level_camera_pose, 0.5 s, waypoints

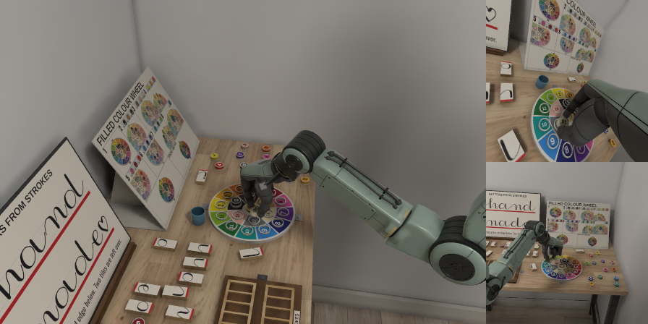R 47 734 822, -1 100 0, -57 0 82, 9, tips 19 35 148, 21 74 150, 8 52 81, -13 49 72. Base. Camera 815, 1 59 81, 100 -2 0
R512684455499600500443500582009t500500500i500500500m500500500r500500500 B500500500

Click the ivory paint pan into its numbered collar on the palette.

R521691467500600500442500581000t502514497i502488496m500501495r500502496
